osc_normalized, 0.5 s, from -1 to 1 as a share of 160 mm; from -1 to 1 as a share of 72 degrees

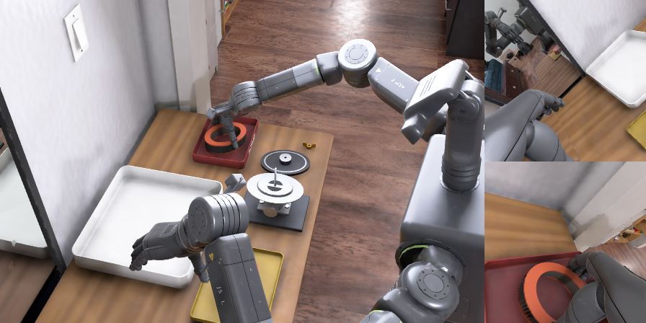R 700 -317 39, 0 0 -100, 82 -57 0, 92, tips 15 -12 123, 21 95 125, 4 95 125, -13 92 121, -27 88 110. L 474 334 314, 0 0 -100, -100 0 0, 96, tips 15 12 123, 21 -106 124, 4 -106 125, -13 -107 122, -28 -104 102. Base. Camera 94 845 1153, 31 -66 -68, -91 -42 -1

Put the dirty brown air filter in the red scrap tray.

[0.002, -0.002, 0.054, 0.000, 0.000, 0.000, -0.97, -0.005, -0.112, -0.026, -0.001, 0.083, -0.003, -0.004, 0.041, 0.000, -0.001, 0.024, 0.000, 0.000, 0.013, -0.003, 0.002, 0.001, -0.001, 0.000, 0.000, 0.000, -1.00, 0.000, 0.000, 0.000, 0.000, 0.000, 0.000, 0.000, 0.000, 0.000, 0.000, 0.000, 0.000, 0.000, 0.000, 0.000, 0.000, 0.000, 0.000]
